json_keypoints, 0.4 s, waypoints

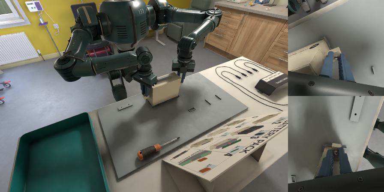R 416 -75 104, 1 0 -100, -93 -38 -1, 14. L 418 148 103, 0 0 -100, 59 81 0, 14. Base. Camera 865 -293 571, -65 30 -70, 45 89 -3
{"right": {"points": [415.8, -75.3, 223.6, 432.1, -68.6, 103.7, 400.9, -81.2, 103.4]}, "left": {"points": [417.8, 147.1, 222.9, 427.8, 161.1, 103.0, 408.0, 133.9, 102.9]}, "base": [0.0, 0.0, 0.000]}

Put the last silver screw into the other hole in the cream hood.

{"right": {"points": [416.1, -76.3, 223.3, 421.3, -59.3, 103.4, 411.1, -91.4, 103.2]}, "left": {"points": [419.6, 147.5, 221.0, 415.0, 164.1, 101.0, 423.3, 131.5, 100.9]}, "base": [0.4, 0.5, 0.000]}
